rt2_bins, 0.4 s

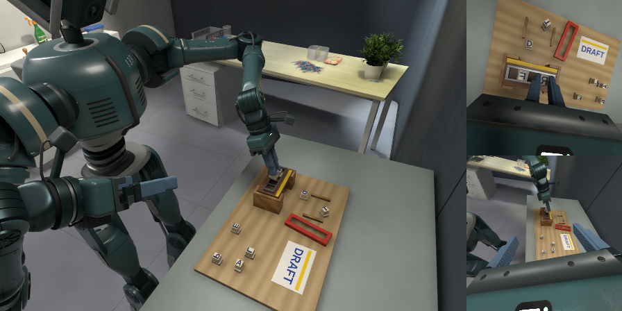R 383 -206 343, 18 88 -44, 93 -1 37, 110. L 492 151 134, 41 -11 -91, 0 -99 12, 15. Base. Camera 691 -448 675, -38 69 -61, 89 46 -4

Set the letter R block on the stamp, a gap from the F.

0 128 128 128 128 128 128 0 127 128 117 126 126 126 255 128 128 128
